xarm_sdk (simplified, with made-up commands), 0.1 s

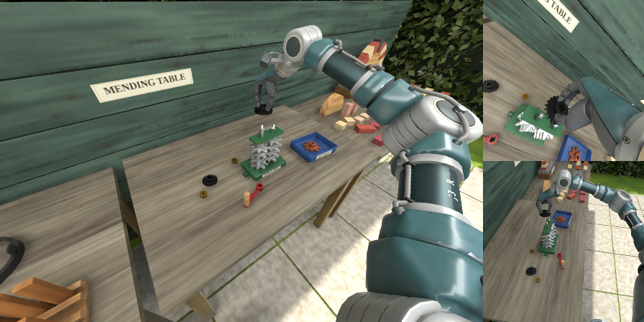R 646 -337 303, 0 0 -100, 98 21 0, 23, tips 15 26 124, 24 64 126, 6 65 125, -10 43 56, -22 41 51. Base. Head -23 42. Camera 131 -37 577, 68 -28 -68, -39 -92 0
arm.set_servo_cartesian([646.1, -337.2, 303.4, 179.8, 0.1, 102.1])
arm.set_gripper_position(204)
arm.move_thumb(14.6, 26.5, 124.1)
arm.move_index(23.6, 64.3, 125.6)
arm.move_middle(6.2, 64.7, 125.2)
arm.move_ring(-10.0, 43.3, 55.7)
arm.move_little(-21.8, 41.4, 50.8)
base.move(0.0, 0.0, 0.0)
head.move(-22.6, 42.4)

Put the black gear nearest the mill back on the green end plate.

arm.set_servo_cartesian([642.7, -375.8, 285.5, 179.8, 0.2, 102.1])
arm.set_gripper_position(71)
arm.move_thumb(16.9, 53.5, 114.2)
arm.move_index(21.4, 49.4, 120.6)
arm.move_middle(5.6, 50.6, 119.2)
arm.move_ring(-10.1, 43.6, 55.6)
arm.move_little(-21.1, 40.6, 51.5)
